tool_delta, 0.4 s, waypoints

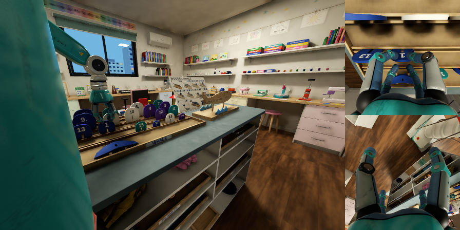R 353 -91 -64, 0 100 0, -62 0 78, 126, tips 0 -73 123, 72 0 123, 0 72 123, -72 0 123. L -292 166 472, 0 100 0, 11 0 99, 28, tips 0 21 122, 21 0 123, 0 -21 122, -21 0 123. Base. Head 52 17. Camera 1087, 0 30 95, 100 0 0

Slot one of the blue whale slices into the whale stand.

R500500500 L500501507500500500489t500498500i496500500m500503500r504500500 B500500500
